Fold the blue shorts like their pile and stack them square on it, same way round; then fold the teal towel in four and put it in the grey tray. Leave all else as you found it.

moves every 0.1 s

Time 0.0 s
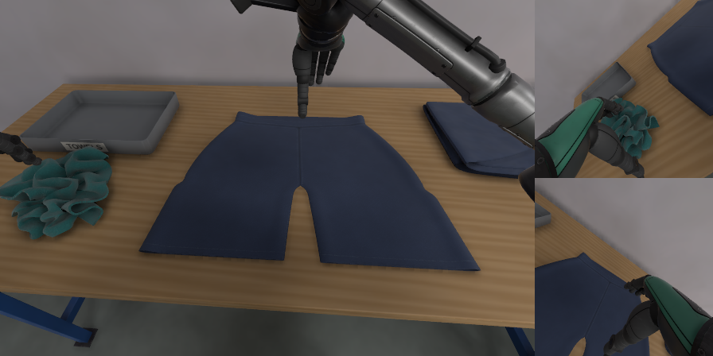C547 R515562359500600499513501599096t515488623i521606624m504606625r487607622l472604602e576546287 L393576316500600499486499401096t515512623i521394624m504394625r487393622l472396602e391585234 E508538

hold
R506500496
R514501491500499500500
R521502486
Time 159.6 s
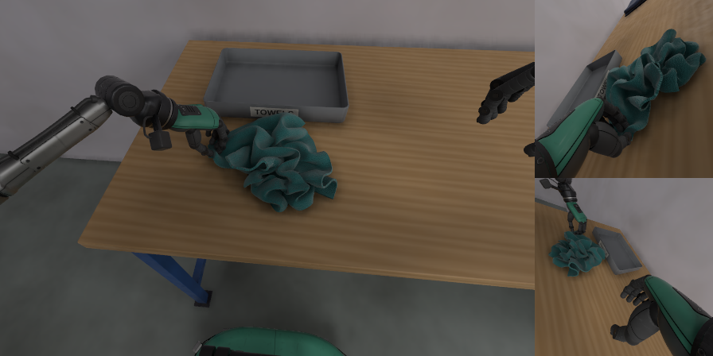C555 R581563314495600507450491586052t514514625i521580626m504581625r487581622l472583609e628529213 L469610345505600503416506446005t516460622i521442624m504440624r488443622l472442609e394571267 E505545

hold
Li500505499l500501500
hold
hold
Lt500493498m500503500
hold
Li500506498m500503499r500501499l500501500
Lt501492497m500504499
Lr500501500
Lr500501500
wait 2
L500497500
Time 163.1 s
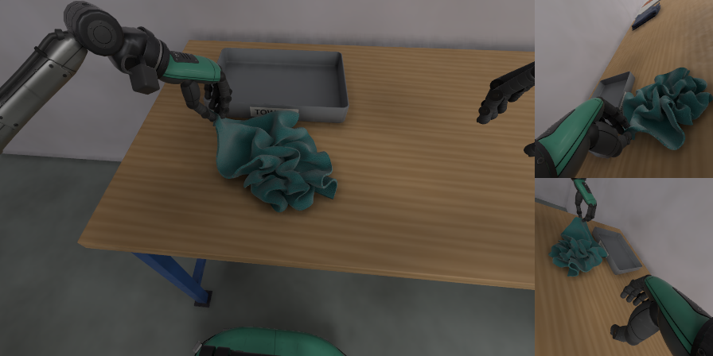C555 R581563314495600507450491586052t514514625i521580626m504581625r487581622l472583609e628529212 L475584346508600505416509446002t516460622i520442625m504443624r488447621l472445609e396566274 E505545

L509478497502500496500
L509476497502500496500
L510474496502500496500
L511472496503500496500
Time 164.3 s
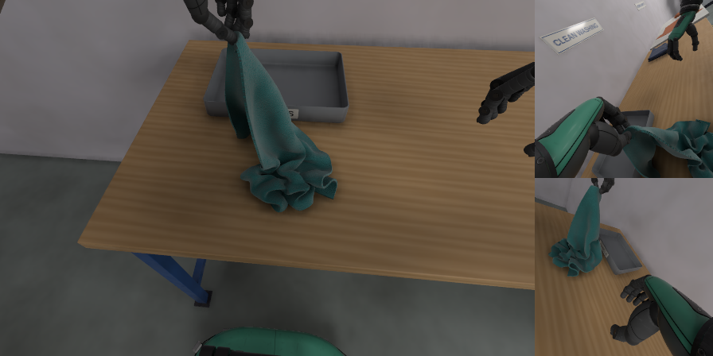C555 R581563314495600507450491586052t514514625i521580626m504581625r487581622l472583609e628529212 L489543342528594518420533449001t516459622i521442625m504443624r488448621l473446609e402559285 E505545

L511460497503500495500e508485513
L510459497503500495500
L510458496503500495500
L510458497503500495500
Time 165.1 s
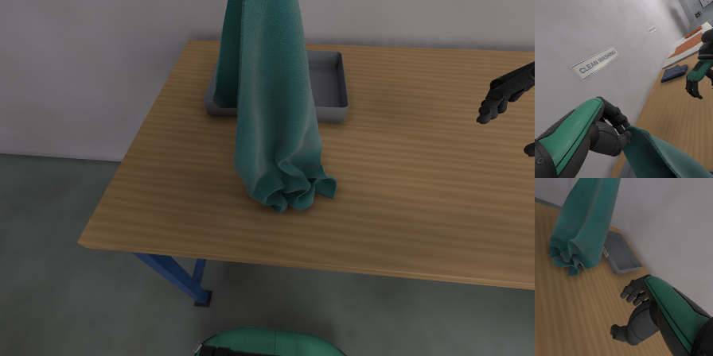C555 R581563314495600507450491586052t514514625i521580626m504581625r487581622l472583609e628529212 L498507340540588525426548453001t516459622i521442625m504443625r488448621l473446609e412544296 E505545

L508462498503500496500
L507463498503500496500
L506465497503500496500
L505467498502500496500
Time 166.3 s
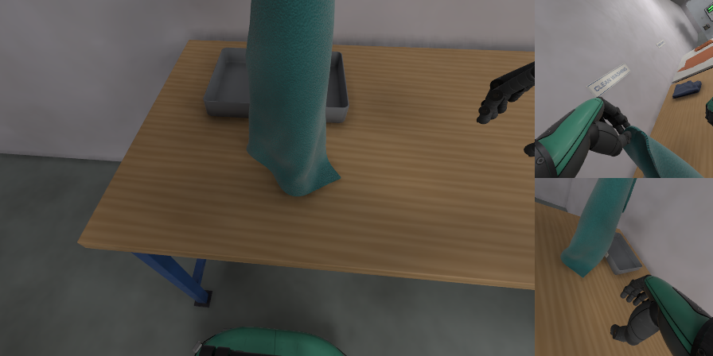C555 R581563314495600507450491586052t514514625i521580626m504581625r487581622l472583609e628529212 L503481339548582531431557456001t516459622i521442625m504443625r488448621l473446609e422527301 E505545

hold
hold
hold
hold
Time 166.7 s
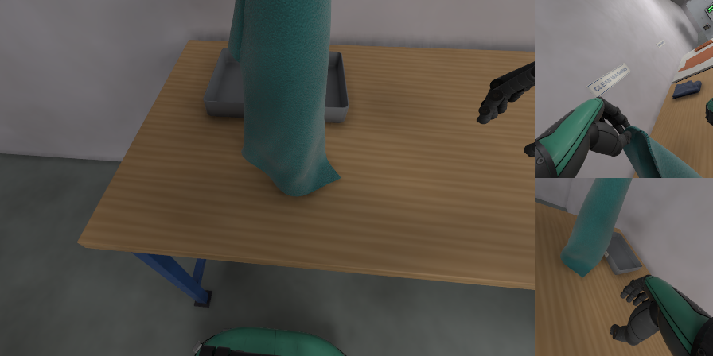C555 R581563314495600507450491586052t514514625i521580626m504581625r487581622l472583609e628529212 L503481339548582531431557456001t516459622i521442625m504443625r488448621l473446609e422527301 E505545

hold
hold
hold
hold
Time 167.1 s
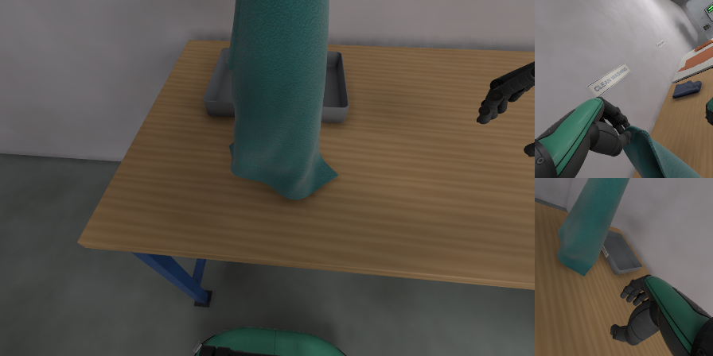C555 R581563314495600507450491586052t514514625i521580626m504581625r487581622l472583609e628529212 L503481339548582531431557456001t516459622i521442625m504443625r488448621l473446609e422527301 E505545

hold
hold
hold
hold
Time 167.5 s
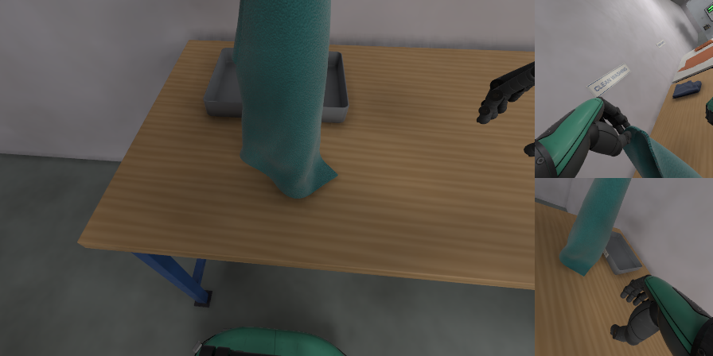C555 R581563314495600507450491586052t514514625i521580626m504581625r487581622l472583609e628529212 L503481339548582531431557456001t516459622i521442625m504443625r488448621l473446609e422527301 E505545

hold
hold
hold
hold
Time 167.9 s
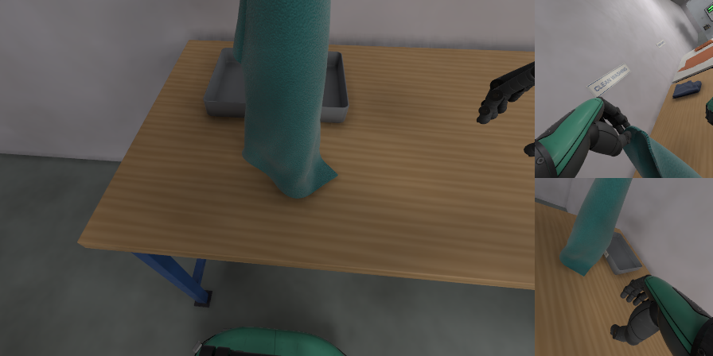C555 R581563314495600507450491586052t514514625i521580626m504581625r487581622l472583609e628529212 L503481339548582531431557456001t516459622i521442625m504443625r488448621l473446609e422527301 E505545

hold
hold
hold
hold
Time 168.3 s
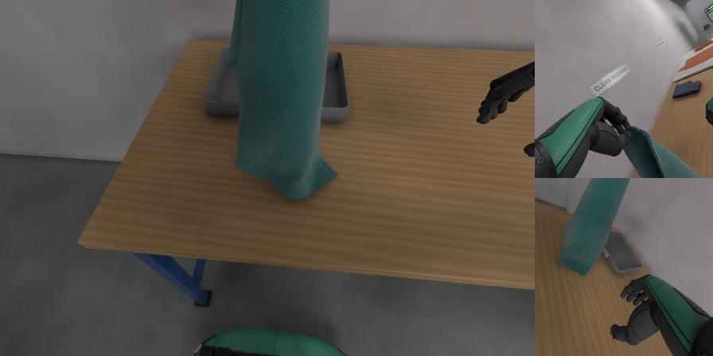C555 R581563314495600507450491586052t514514625i521580626m504581625r487581622l472583609e628529212 L503481339548582531431557456001t516459622i521442625m504443625r488448621l473446609e422527301 E505545

hold
hold
hold
hold
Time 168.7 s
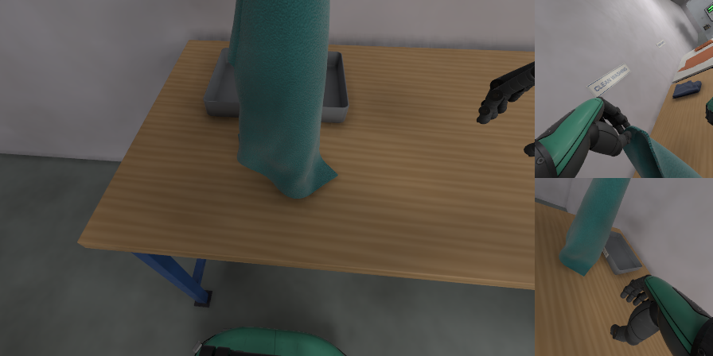C555 R581563314495600507450491586052t514514625i521580626m504581625r487581622l472583609e628529212 L503481339548582531431557456001t516459622i521442625m504443625r488448621l473446609e422527301 E505545

hold
hold
hold
hold
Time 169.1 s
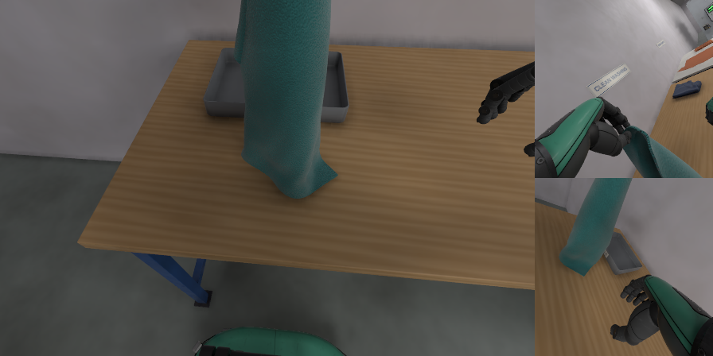C555 R581563314495600507450491586052t514514625i521580626m504581625r487581622l472583609e628529212 L503481339548582531431557456001t516459622i521442625m504443625r488448621l473446609e422527301 E505545

hold
hold
hold
hold
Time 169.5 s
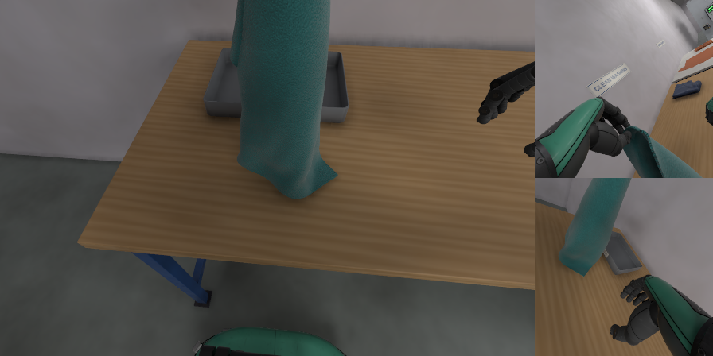C555 R581563314495600507450491586052t514514625i521580626m504581625r487581622l472583609e628529212 L503481339548582531431557456001t516459622i521442625m504443625r488448621l473446609e422527301 E505545

hold
hold
hold
hold
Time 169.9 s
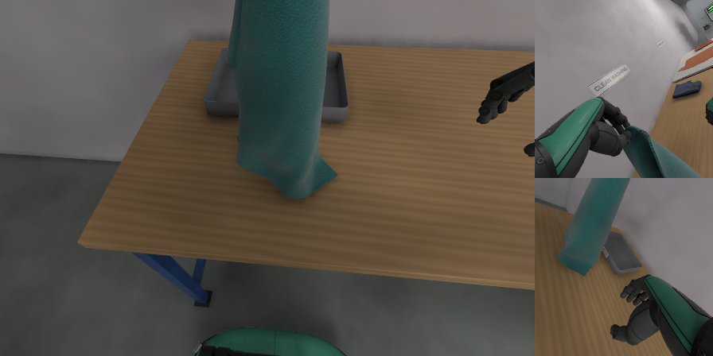C555 R581563314495600507450491586052t514514625i521580626m504581625r487581622l472583609e628529212 L503481339548582531431557456001t516459622i521442625m504443625r488448621l473446609e422527301 E505545

hold
hold
hold
hold
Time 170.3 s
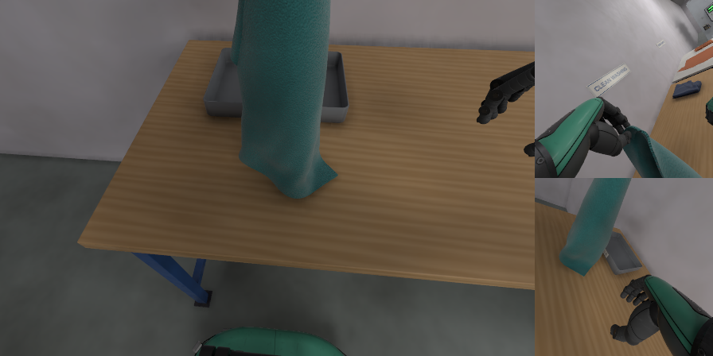C555 R581563314495600507450491586052t514514625i521580626m504581625r487581622l472583609e628529212 L503481339548582531431557456001t516459622i521442625m504443625r488448621l473446609e422527301 E505545

hold
hold
hold
hold
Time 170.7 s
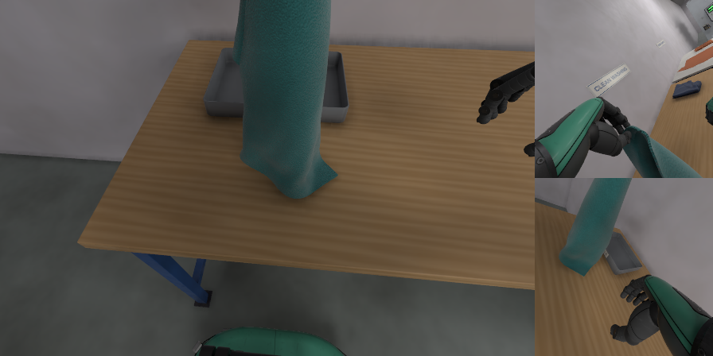C555 R581563314495600507450491586052t514514625i521580626m504581625r487581622l472583609e628529212 L503481339548582531431557456001t516459622i521442625m504443625r488448621l473446609e422527301 E505545

hold
hold
hold
hold
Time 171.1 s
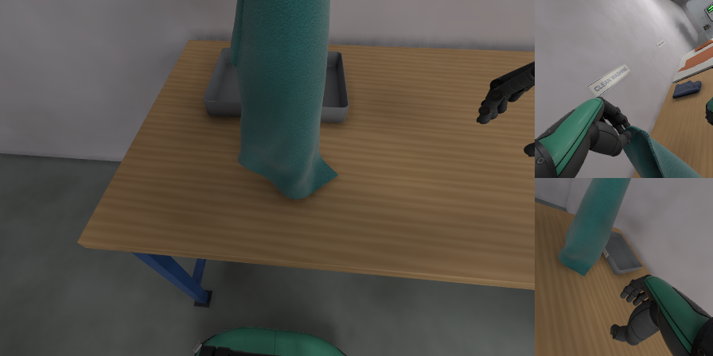C555 R581563314495600507450491586052t514514625i521580626m504581625r487581622l472583609e628529212 L503481339548582531431557456001t516459622i521442625m504443625r488448621l473446609e422527301 E505545

hold
hold
hold
hold
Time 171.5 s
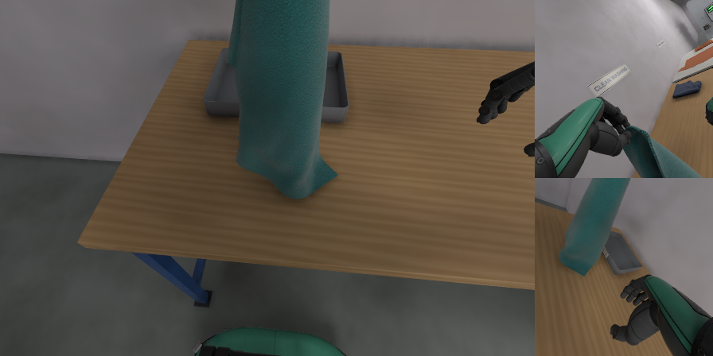C555 R581563314495600507450491586052t514514625i521580626m504581625r487581622l472583609e628529212 L503481339548582531431557456001t516459622i521442625m504443625r488448621l473446609e422527301 E505545

hold
hold
hold
hold
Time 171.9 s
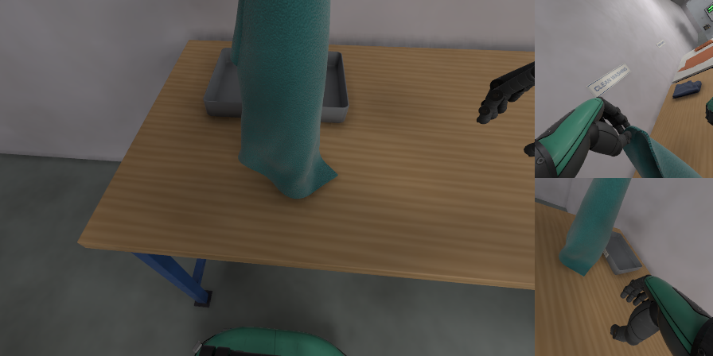C555 R581563314495600507450491586052t514514625i521580626m504581625r487581622l472583609e628529212 L503481339548582531431557456001t516459622i521442625m504443625r488448621l473446609e422527301 E505545

hold
hold
hold
hold
L502497500500497499500
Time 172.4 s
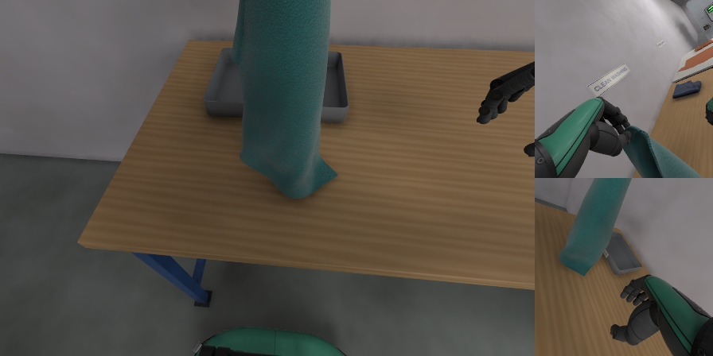C555 R581563314495600507450491586052t514514625i521580626m504581625r487581622l472583609e628529212 L503481339548582531431557456001t516459622i521442625m504443625r488448621l473446609e422527301 E505545

L504494500501495499500
L505491499502493499500
L506491500502492499500
L507490500502491499500
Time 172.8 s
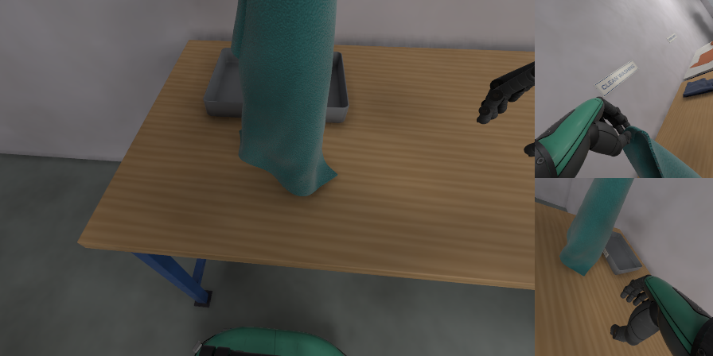C555 R581563314495600507450491586052t514514625i521580626m504581625r487581622l472583609e628529212 L506477340546580538437559450001t516459622i521442625m504443625r488448621l473446609e423524301 E505545

L507489500502490499500
L508488500502490499500
L509488500502489499500
L509487500502488498500
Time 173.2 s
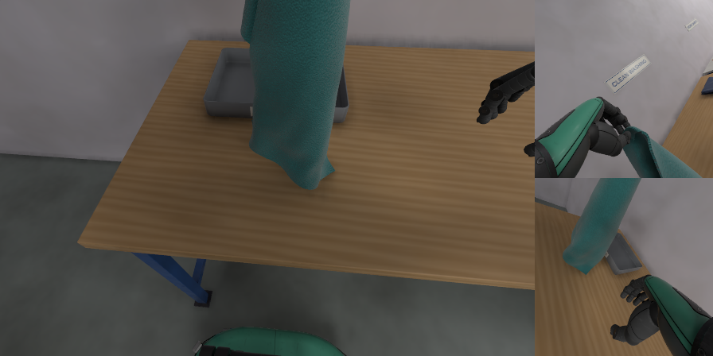C555 R581563314495600507450491586052t514514625i521580626m504581625r487581622l472583609e628529212 L509472340540579547447562442001t515459622i521442625m504443625r488448621l473446609e426519301 E505545

L509487500502488498500
L509487501502488499500
L509486501502488499500
L509486500503487499500
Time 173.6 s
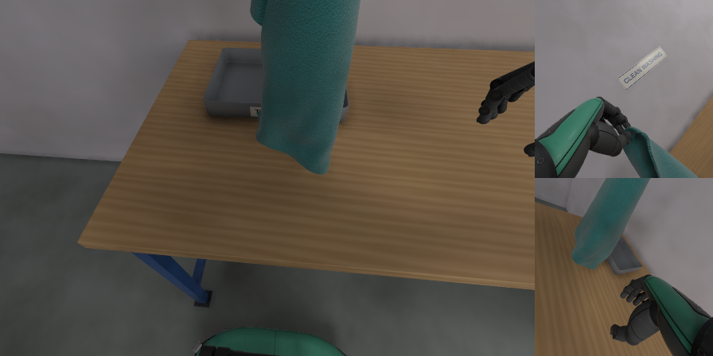C555 R581563314495600507450491586052t514514625i521580626m504581625r487581622l472583609e628529212 L513467341532577556459564435001t515459622i521442625m504443625r488448621l473446609e431511300 E505545

L510487500503487499500
L510487500503488498500e513481495
L509487501502488498500
L509487500502488499500
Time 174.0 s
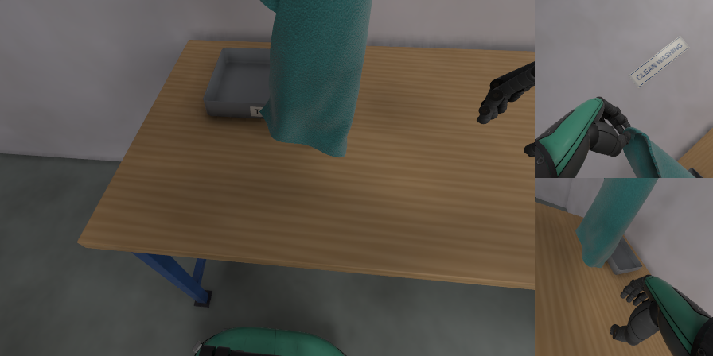C555 R581563314495600507450491586052t514514625i521580626m504581625r487581622l472583609e628529212 L516461342522574563473567431001t515459622i521442625m504443625r488448621l473446609e437503298 E505545

L509487500502489499500
L508488500502490499500
L508489501502490499500
L507490501502490499500
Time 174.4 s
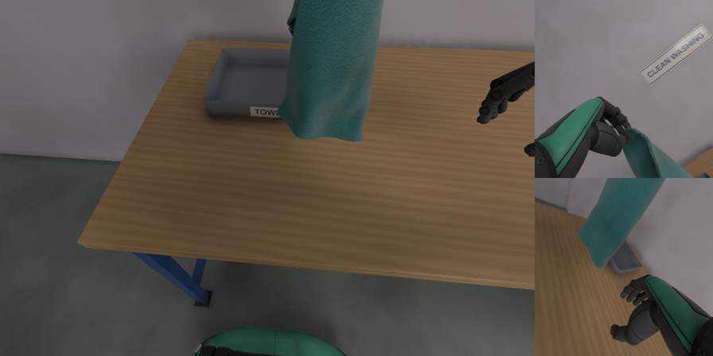C555 R581563314495600507450491586052t514514625i521580626m504581625r487581622l472583609e628529212 L520457343513572568485569429001t514459622i521442625m504443625r488448621l473446609e445496295 E505545

L507491501502491499500
L506491500502493499500
L504493500502494499500
L502496500
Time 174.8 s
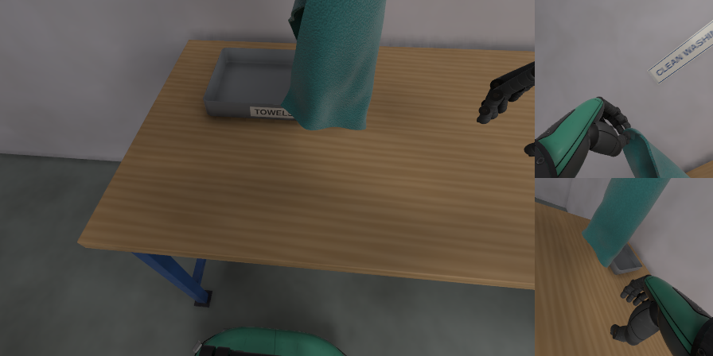C555 R581563314495600507450491586052t514514625i521580626m504581625r487581622l472583609e628529212 L522453343507571570493571430001t514459622i521442625m504443625r488448621l473446609e451492293 E505545

hold
hold
hold
hold
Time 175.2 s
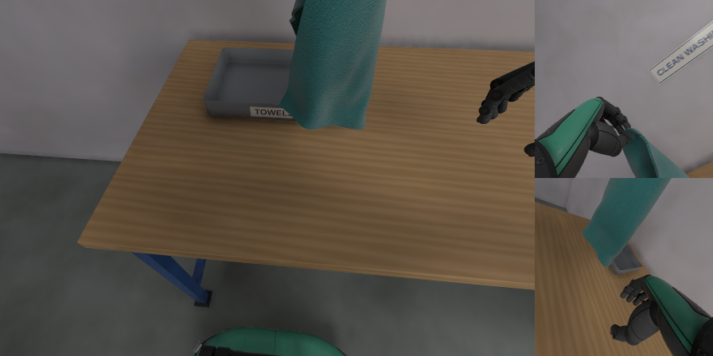C555 R581563314495600507450491586052t514514625i521580626m504581625r487581622l472583609e628529212 L522453343507571571493571430001t514459622i521442625m504443625r488448621l473446609e451492292 E505545

L500499499
hold
hold
hold
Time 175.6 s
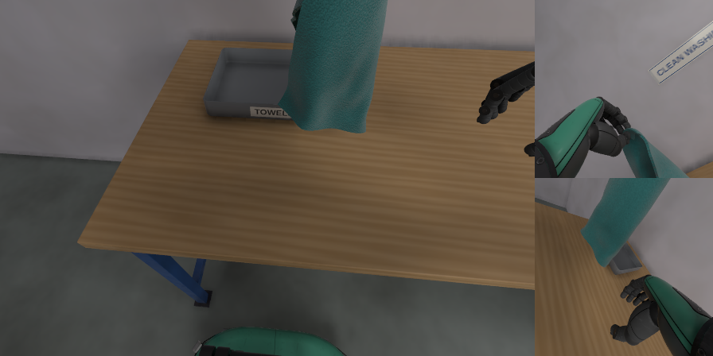C555 R581563314495600507450491586052t514514625i521580626m504581625r487581622l472583609e628529212 L522453343507571571493571430001t514459622i521442625m504443625r488448621l473446609e451492292 E505545

hold
hold
hold
hold
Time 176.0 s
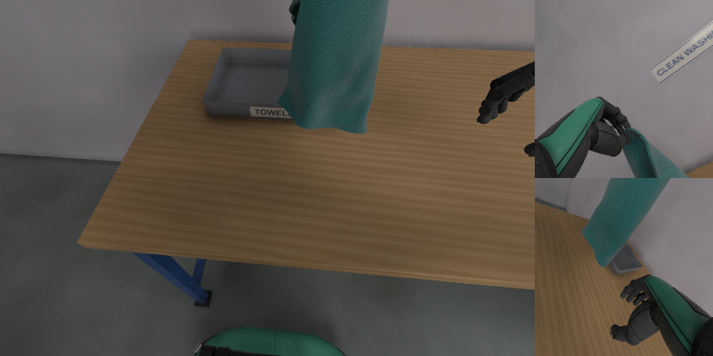C555 R581563314495600507450491586052t514514625i521580626m504581625r487581622l472583609e628529212 L522453343507570571493571430001t514459622i521442625m504443625r488448621l473446609e451492292 E505545

hold
hold
hold
hold
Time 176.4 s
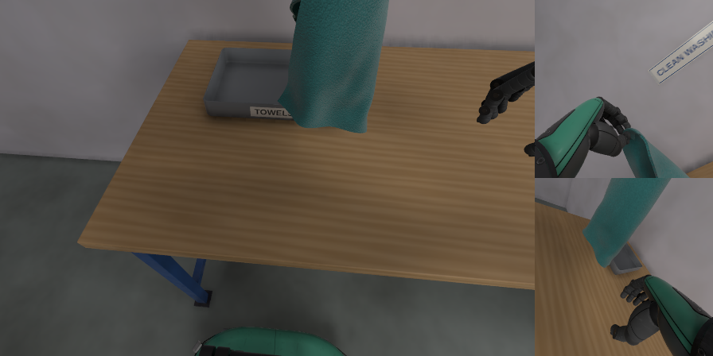C555 R581563314495600507450491586052t514514625i521580626m504581625r487581622l472583609e628529212 L522453343507571571493571430001t514459622i521442625m504443625r488448621l473446609e451492292 E505545

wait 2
B500499500
B500494500
B500486500
B501478499
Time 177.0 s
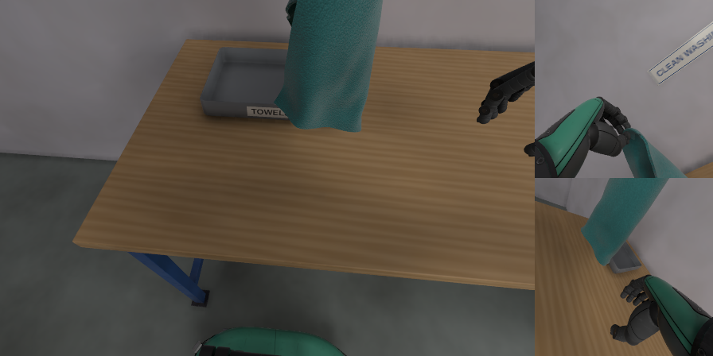C555 R582563314496600507450492586052t515514625i521580626m504581625r487581622l472583609e629529212 L522453343507570571494571430001t514459622i521442625m504443625r488448621l473446609e452492292 E505545

B501471499
B501465499
B501459499
B501453499
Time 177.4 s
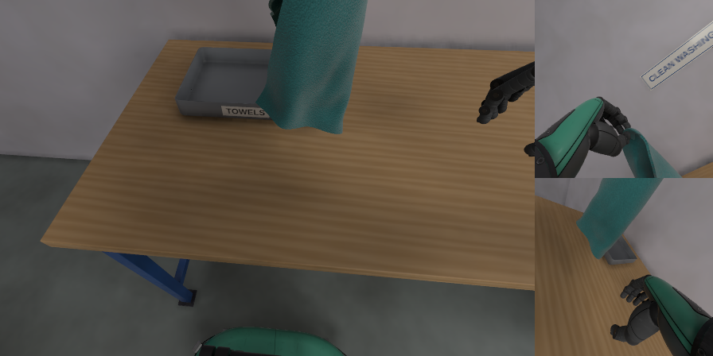C555 R582563314496600507450491586052t514514625i521580626m504581625r487581622l472583609e626529213 L522453343507571571493571430001t514459622i521442625m504443625r488448621l473446609e449492293 E505545

B501449499
B501446498
B501444498
B501443499
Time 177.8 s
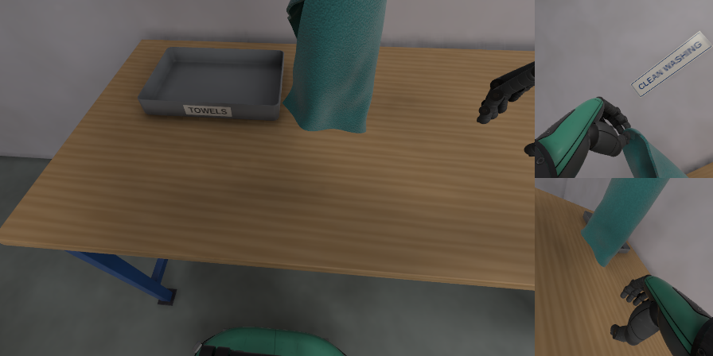C555 R581563314495600507450491586052t514514625i521580626m504581625r487581622l472583609e628529212 L522453343507571571493571430001t514459622i521442625m504443625r488448621l473446609e451492292 E505545

B501443499
B501444498
B501447498
B501450499
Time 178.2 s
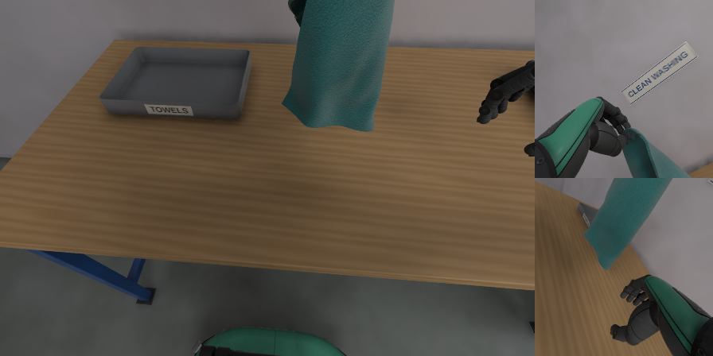C555 R581563314495600507450491586052t514514625i521580626m504581625r487581622l472583609e625529213 L522453343507571571493571430001t514459622i521442625m504443625r488448621l473446609e448492293 E505545

B501454499
B501460499
B501466499
B501473499
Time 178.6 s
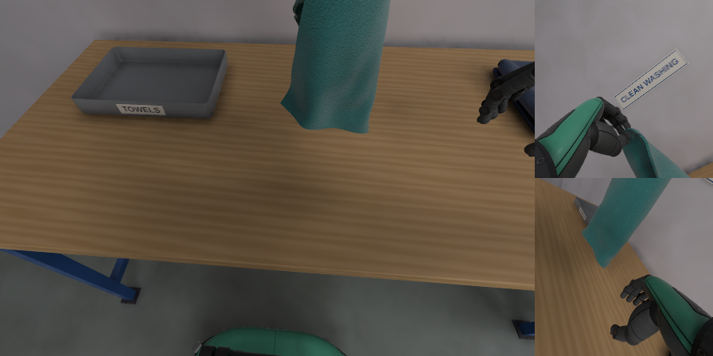C555 R581563314495600507450491586052t514514625i521580626m504581625r487581622l472583609e626529213 L522453343507571571493571430001t514459622i521442625m504443625r488448621l473446609e449492293 E505545

B501480499
B500488500
hold
hold
